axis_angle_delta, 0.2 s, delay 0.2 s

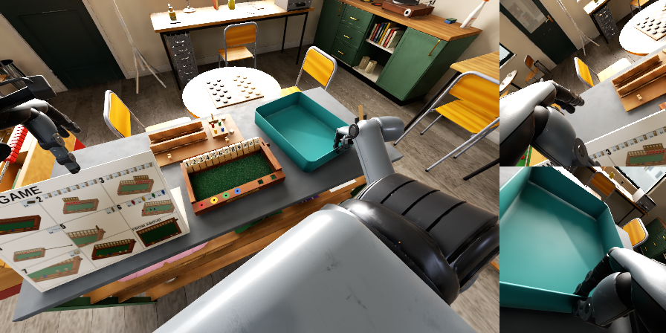R 318 -618 68, -1 1 -100, 90 -44 -1, 0, tips 16 36 123, 24 50 125, 6 45 63, -14 43 56. L 516 123 354, 0 0 -100, -100 0 0, 96, tips 17 13 122, 29 -106 123, 6 -107 125, -18 -107 121. Base. Head -34 54. Camera 111 -41 624, 49 -33 -81, -56 -83 0

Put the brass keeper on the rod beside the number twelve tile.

right position: 0.0 0.0 0.2; gripper: 0.0; thumb: 0.0 -0.5 0.0; index: 0.1 0.5 0.1; middle: 0.0 0.0 0.0; ring: 0.0 0.0 0.0
left position: 0.0 0.0 0.0
base: 0.0 0.0 0.0
